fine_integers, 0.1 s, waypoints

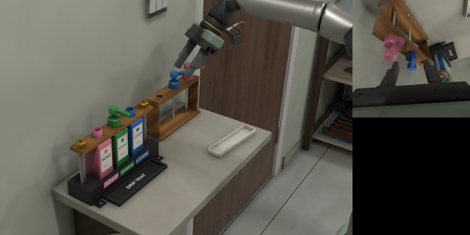R 642 -130 168, 31 52 -80, -86 50 0, 52. Camera -46 937 742, 48 -72 -50, -83 -56 2
64227,-13039,16789,-12689,22062,4259,5165

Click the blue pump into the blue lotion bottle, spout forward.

64761,-12005,15777,-12590,22131,4251,5166
